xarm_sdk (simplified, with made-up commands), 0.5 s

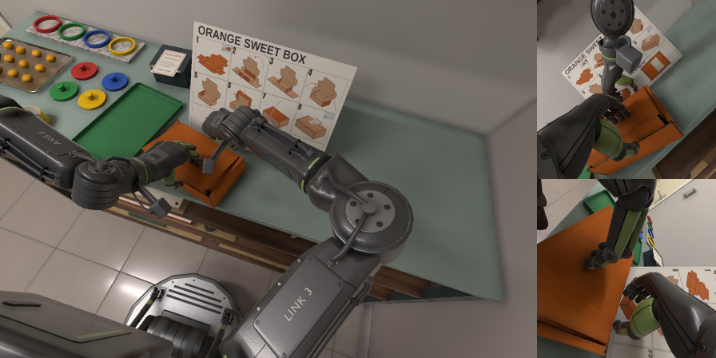R 560 -51 932, 30 -10 -95, 34 94 1, 49, tips 15 15 125, 21 79 125, 4 79 125, -12 79 122, -28 81 109. L 424 -7 961, 22 -6 -97, -94 25 -23, 49, tips 15 -15 125, 21 -79 125, 4 -78 125, -13 -79 121, -27 -81 109. Base. Camera 184 -249 1510, 46 7 -89, 28 -96 6
right.set_servo_cartesian([560.3, -51.1, 932.2, 179.2, 18.2, 159.7])
right.set_gripper_position(434)
right.move_thumb(15.0, 14.9, 124.7)
right.move_index(20.9, 79.1, 125.4)
right.move_middle(3.9, 78.7, 125.3)
right.move_ring(-12.3, 79.2, 121.7)
right.move_little(-27.6, 81.0, 109.4)
left.set_servo_cartesian([423.6, -7.5, 961.3, -166.8, 0.0, -104.7])
left.set_gripper_position(432)
left.move_thumb(15.0, -14.7, 124.6)
left.move_index(21.1, -78.5, 125.4)
left.move_middle(4.3, -78.5, 124.9)
left.move_ring(-12.7, -79.3, 121.2)
left.move_little(-27.1, -80.9, 109.3)
base.move(0.0, 0.0, 0.0)

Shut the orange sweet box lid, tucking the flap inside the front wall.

right.set_servo_cartesian([560.4, -51.2, 932.2, 179.2, 18.2, 159.7])
right.set_gripper_position(437)
right.move_thumb(14.7, 14.6, 124.7)
right.move_index(20.9, 79.2, 125.4)
right.move_middle(3.9, 78.9, 125.3)
right.move_ring(-12.3, 79.0, 121.7)
right.move_little(-27.7, 81.4, 109.4)
left.set_servo_cartesian([420.1, -6.4, 951.6, -170.6, -0.3, -104.7])
left.set_gripper_position(412)
left.move_thumb(14.9, -14.9, 124.6)
left.move_index(21.1, -77.9, 125.3)
left.move_middle(4.5, -74.4, 124.3)
left.move_ring(-12.7, -79.7, 121.0)
left.move_little(-27.1, -81.1, 109.3)
base.move(0.1, 0.0, 0.0)
